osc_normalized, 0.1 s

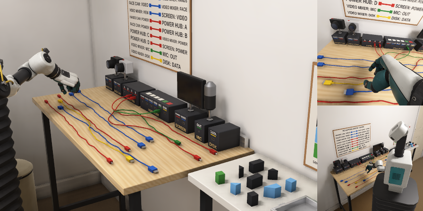R 317 -317 96, 39 30 -87, 61 -79 1, 18, tips 15 24 124, 15 71 125, 6 43 74, -10 40 66, -22 39 60. Base. Camera -1143 -1429 600, 86 40 -31, 41 -91 -3

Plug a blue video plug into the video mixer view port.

[0.002, 0.069, -0.045, -0.004, -0.008, 0.143, 0.62, 0.000, 0.000, 0.000, 0.000, 0.000, 0.000, 0.000, 0.000, 0.000, 0.000, 0.000, 0.000, 0.000, 0.000, 0.000, 0.000, 0.000, 0.000]
